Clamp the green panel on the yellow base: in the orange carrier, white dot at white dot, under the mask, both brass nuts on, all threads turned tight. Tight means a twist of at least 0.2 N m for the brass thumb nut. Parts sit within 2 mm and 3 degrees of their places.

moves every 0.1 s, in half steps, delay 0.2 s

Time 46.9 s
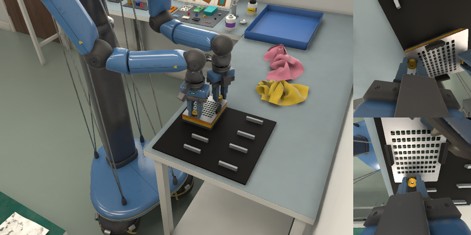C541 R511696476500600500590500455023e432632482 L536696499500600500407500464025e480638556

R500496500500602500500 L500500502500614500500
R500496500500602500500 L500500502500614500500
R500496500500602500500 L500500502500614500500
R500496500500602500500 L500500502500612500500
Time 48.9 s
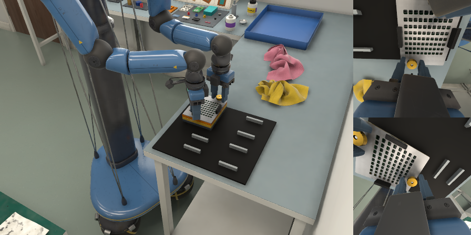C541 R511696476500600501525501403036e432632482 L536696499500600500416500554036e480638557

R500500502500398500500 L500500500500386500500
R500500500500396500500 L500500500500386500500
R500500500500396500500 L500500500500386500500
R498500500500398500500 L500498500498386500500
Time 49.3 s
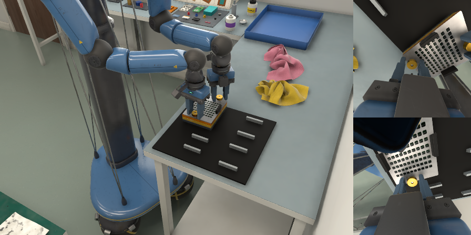C541 R511696476500600500586500448036e432632482 L536696499500600501404500471036e480638557

R498498500500398500500 L498498502498386500500
R500498500500402500464 L498500502500392502464
R500500500500426500500 L500500500500420502500
R500500500500462500500 L500500498500460500500
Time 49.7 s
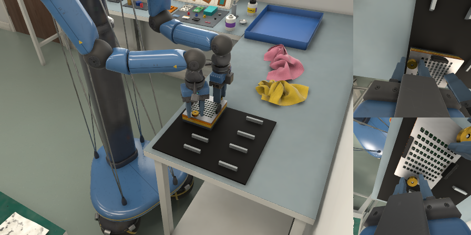C541 R511696476500600500597500524036e432632482 L536696499500600500460500408036e480638557

R500500500500526500500 L500500500500526500500
R500500500500586500500 L500500500500588500500
R500500500500612500500 L500500500500612500500
R500500500500618500500 L500500500500616500500
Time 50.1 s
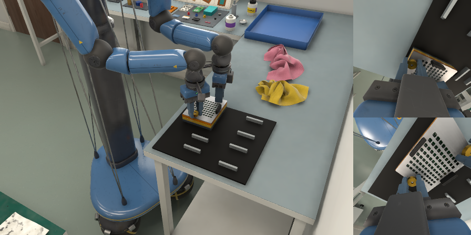C541 R511696476500600500596500529023e432632482 L536696499499600500466500406024e480638556

R500500500500618500500 L500498502500618500500
R500500500500618500500 L500498502500618500500
R500500500500618500500 L500498500500618498500
R500500500500616500500 L500498500500618498500
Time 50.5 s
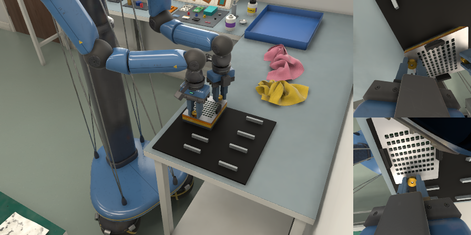C541 R511696476500600500582500443023e432632482 L536696499499600500405500468024e480638556

R500500500500616500500 L500500500500616500500
R500500500500618500500 L500500500500616500500
R500500500500618500500 L500500500500618500500
R500500500500618500500 L500498500500618500500
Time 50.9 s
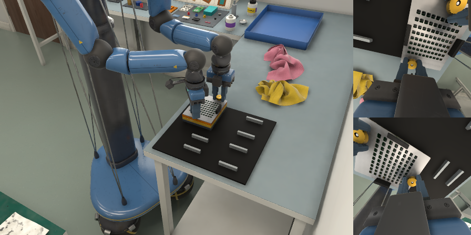C541 R511696476500600500507500400023e432632482 L536696499500600500416500554023e480638557

R500500500500618500500 L500500500500618500500
R500500500500612500513 L500500500500612500513
R500500500500582500500 L500498500500582500500
R500500500500542500500 L500498500500542500500
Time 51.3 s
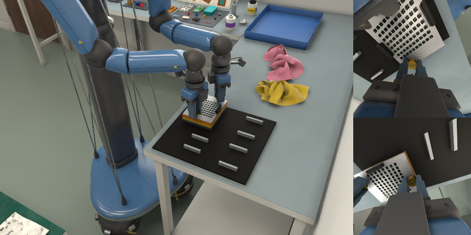C541 R511696476500600500426500432023e432632482 L536696499500600500489500599023e480638557

R500500500500474500500 L500498500500474500500
R500500500500412500500 L500498500500412500500
R500500500500386500500 L500500500500386500500
R500498500500382500500 L500500500500382500500
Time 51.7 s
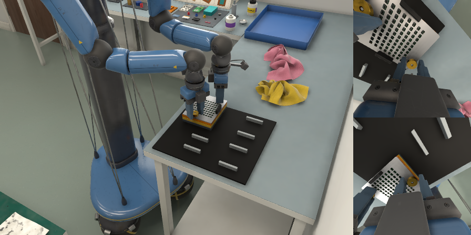C541 R511696476500600500422500438036e432632482 L536696499500600500496500600036e480638557

R500498500500384500500 L500500500500384500500
R500500500500382500500 L500500500500384500500
R500500500500382500500 L498500502500382500500
R500500500500382500500 L498500502500382500500
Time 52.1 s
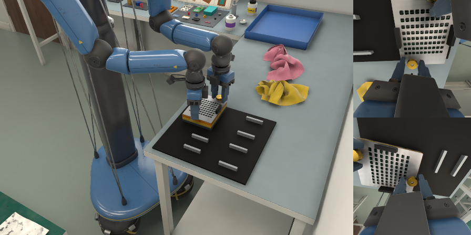C541 R511696476500600500500500400036e432632482 L536696499500600500420500560036e480638556

R500498500500384500500 L500498500500382500500
R500498500500384500500 L500498500500382500500
R500500500500382500500 L500500500500384500500
R498500500500382500500 L500500500500384500500
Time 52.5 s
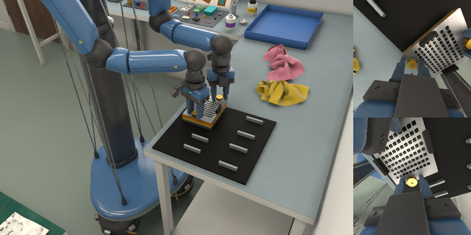C541 R511696476500600500578500437036e432632482 L536696499500600500404500474036e480638557

R500500500500382500500 L500500500498382500500
R500500500500388500464 L500500500498388500464
R500498500500418500500 L500500500500418500500
R500498500500450500500 L500498500500450500500
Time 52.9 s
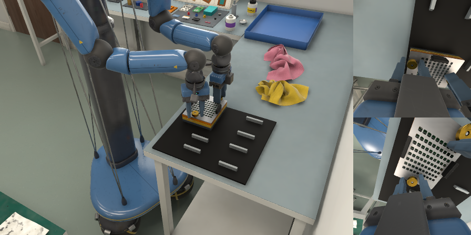C541 R511696475499600500598501522036e432632482 L536696499500600500460500409036e480638557

R500500500500476500500 L498498500500476500500
hold
L500500500
hold
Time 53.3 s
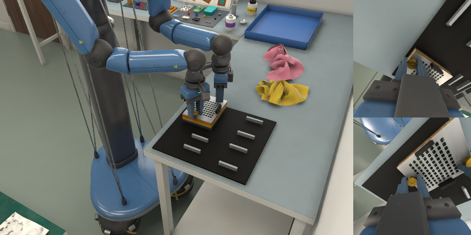C541 R511696476499600500585501553024e432632482 L536696499500600500492500400024e480638557

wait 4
R498500500
hold
hold
R498500500500550500500 L500500500500550500500
R498502500500600500500 L500500500500600500500
R498502502500616500500 L500500500500616500500
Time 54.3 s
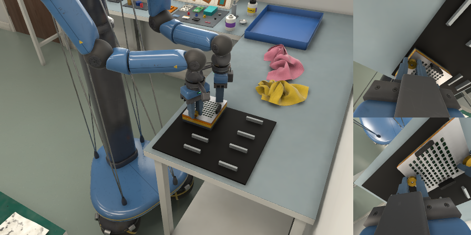C541 R511696475500600500585501553023e432632482 L536696499500600500492500400023e480638557

R498502502500616500500 L500500502500616500500
R498502502500618500500 L500500502500618500500
R500502502500618500500 L500500500500618500500
R500502502498618500500 L500500500500618500500
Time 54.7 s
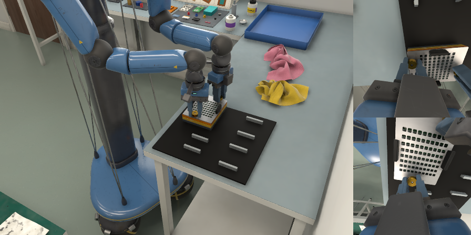C541 R511696475499600500597501474023e432632482 L536696499500600500422500438023e480638557

R500502500498618500500 L500500500500618500500
R500502500500616500500 L500500500500616500500
R500502500500618500500 L500500500500616498500
R500502500500618500500 L500500502500618498500
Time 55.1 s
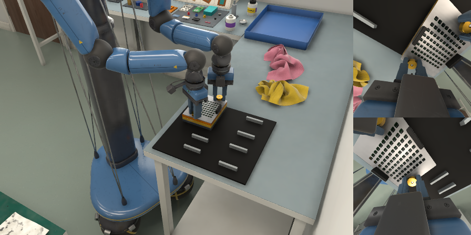C541 R511696476499600500539500408023e432632482 L536696499500600500403500523023e480638556

R500502500500618500500 L500500502500618500500
R500502500500618500500 L500500502500618500500
R500500500500612500513 L500500500500612498513
R500500500500582500500 L500500500500582498500
